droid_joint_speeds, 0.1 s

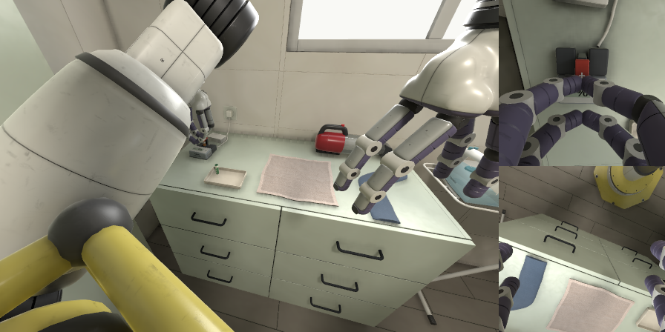R joints 123 20 -86 97 -57 101 127, 535 -50 1122, 0 0 -100, -70 72 0, 202, tips 29 -117 235, 29 116 235, -29 116 235, -29 -116 235. L joints 128 -7 118 84 -131 -76 43, 680 718 950, 0 0 -100, 27 -96 0, 0, tips 29 9 234, 29 -10 235, -29 -9 233, -29 10 233. Torso joints 466. Camera 147 50 1348, 68 46 -57, 57 -82 0

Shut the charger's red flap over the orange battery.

[0.00, -0.01, 0.00, -0.01, 0.00, 0.00, 0.00, 0.00, 0.000, 0.000, 0.000, 0.000, 0.000, 0.000, 0.000, 0.000, 0.000, 0.000, 0.000, 0.000, -0.04, 0.00, 0.01, 0.02, 0.04, 0.04, -0.02, 1.00, 0.000, 0.000, 0.000, 0.000, 0.000, 0.000, 0.000, 0.000, 0.000, 0.000, 0.000, 0.000, -0.001]
